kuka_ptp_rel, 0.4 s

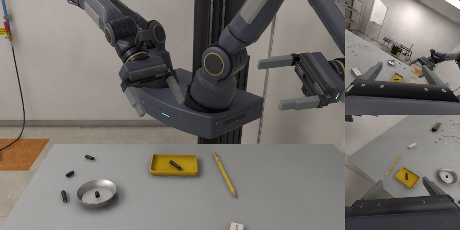R joints -17 57 47 95 136 -24 -12, 357 276 135, 0 74 -67, 100 1 0, 110. L joints 103 14 13 101 62 107 64, 241 503 226, 87 -50 -7, -43 -81 39, 110. Torso joints 482. Camera 793 861 447, -57 -71 -42, -78 63 0

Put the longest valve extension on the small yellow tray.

END
